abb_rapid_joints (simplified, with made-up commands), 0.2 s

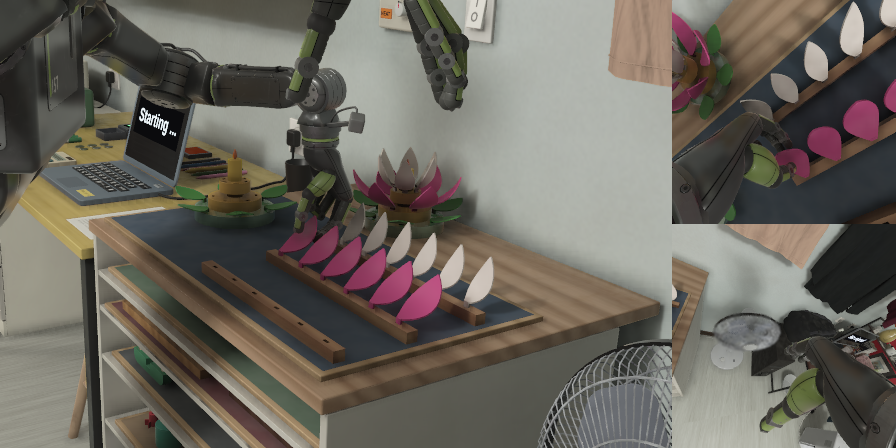R joints 79 79 -43 114 -98 93 -149, 422 -380 386, 0 -1 -100, 100 0 0, 96, tips 15 -12 123, 21 106 124, 4 106 125, -13 107 122, -28 104 102. L joints 40 54 -48 102 61 -93 66, 412 279 59, -49 -28 -82, -72 -40 57, 20, tips 15 -29 124, 24 -64 125, 6 -64 125, -10 -40 66, -21 -39 60. Torso joints 455. Base. Camera 334 -1086 493, 9 95 -29, 100 -8 4
T_ROB_R: MoveAbsJ [79.4,78.9,-42.8,114.0,-97.8,93.4,-149.0], v10, fine, tool0;
T_ROB_R: g_MoveTo 96.0;
T_ROB_R: Set_thumb [14.9,-12.0,123.1];
T_ROB_R: Set_index [21.1,105.6,124.2];
T_ROB_R: Set_middle [3.9,106.3,125.3];
T_ROB_R: Set_ring [-12.5,106.7,121.6];
T_ROB_R: Set_little [-28.2,104.4,102.2];
T_ROB_L: MoveAbsJ [40.2,53.8,-48.1,101.9,61.2,-92.5,66.2], v10, fine, tool0;
T_ROB_L: g_MoveTo 20.3;
T_ROB_L: Set_thumb [14.9,-29.0,124.4];
T_ROB_L: Set_index [23.9,-64.3,125.1];
T_ROB_L: Set_middle [6.4,-64.5,125.3];
T_ROB_L: Set_ring [-10.2,-40.2,66.4];
T_ROB_L: Set_little [-21.1,-38.8,59.7];
Set_torso [454.7];
Set_base [0.0,0.0,0.0];

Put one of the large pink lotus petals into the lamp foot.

T_ROB_L: MoveAbsJ [39.9,53.8,-48.2,102.2,61.1,-92.3,66.4], v20, fine, tool0;
T_ROB_L: g_MoveTo 20.2;
T_ROB_L: Set_thumb [15.4,-28.6,124.4];
T_ROB_L: Set_index [23.8,-64.5,125.1];
T_ROB_L: Set_middle [6.2,-64.5,125.3];
T_ROB_L: Set_ring [-10.3,-40.3,65.5];
T_ROB_L: Set_little [-20.8,-39.3,59.6];
Set_base [-0.1,0.0,0.0];
